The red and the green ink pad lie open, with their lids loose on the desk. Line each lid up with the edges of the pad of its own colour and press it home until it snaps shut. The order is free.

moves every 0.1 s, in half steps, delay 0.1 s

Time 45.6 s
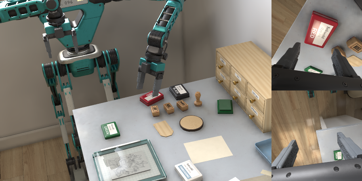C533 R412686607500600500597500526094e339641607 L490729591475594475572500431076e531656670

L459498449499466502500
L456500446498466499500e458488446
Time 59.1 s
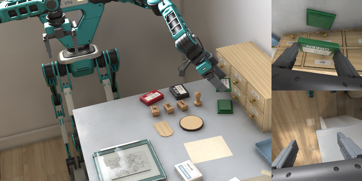C533 R412686607500600500597500526094e339641607 L564714573561579491514500599083e511658648

hold
R500504500e500506500 L500504500e500502500
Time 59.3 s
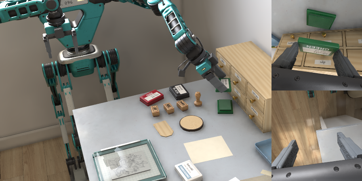C533 R412686607500600500597500526094e339641607 L564714573561578491514500599083e511658648

R500516500e500518500 L500518500e500514500
R500534500e500532500 L500534500e500530500
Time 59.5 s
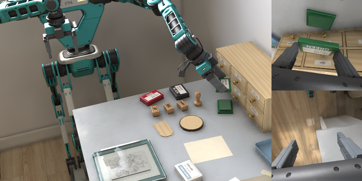C533 R412687607500600500597500526094e339642607 L564715573562578491514500599083e511658648

R500546500e500542500 L500546500e498542499
R500552500e498548499 L500552500e498548499
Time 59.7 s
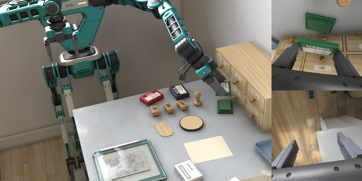C533 R412691607500600500597500526094e339645607 L564720573561578491514500599083e511661647

R500544500e500542500 L500544500e500544500
R500540500e500540500 L500540500e500542500
